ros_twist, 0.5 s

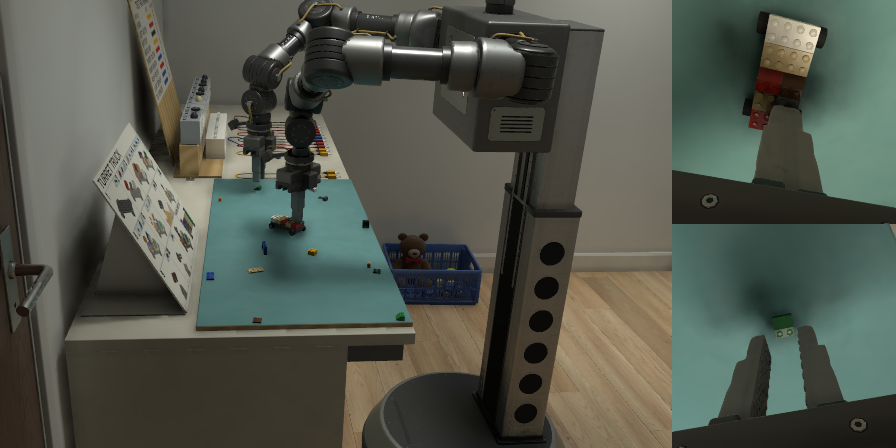R 566 -315 52, 0 0 -100, -39 -92 0, 22. L 481 -7 54, 1 0 -100, -70 -72 -1, 0. Base. Camera 610 1609 668, -13 -92 -36, -99 12 4

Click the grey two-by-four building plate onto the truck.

right_twist: {linear: {x: 0.000, y: 0.000, z: 0.000}, angular: {x: 0.00, y: 0.00, z: 0.00}}
right_gripper: {position: 0.022}
left_twist: {linear: {x: 0.003, y: 0.001, z: 0.025}, angular: {x: 0.00, y: 0.00, z: 0.00}}
left_gripper: {position: 0.000}
cmd_vel: {linear: {x: 0.000, y: 0.000}, angular: {z: 0.000}}
